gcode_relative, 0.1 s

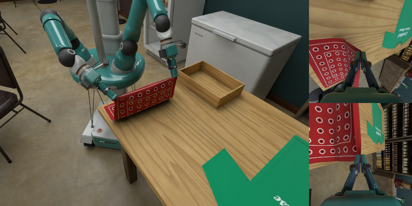R 574 266 982, 25 81 -53, 44 39 81, 2. L 369 504 987, 39 35 -85, 64 56 53, 2. Camera 1106 508 1470, -73 -9 -68, -15 99 3

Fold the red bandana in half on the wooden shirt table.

T1 G91 G1 X-9.0 Y-8.3 Z-7.4 A-2.4 B2.4 C0.0 S4.6
T2 G91 G1 X-8.9 Y-7.2 Z-8.0 A-1.5 B1.8 C0.0 S0.0
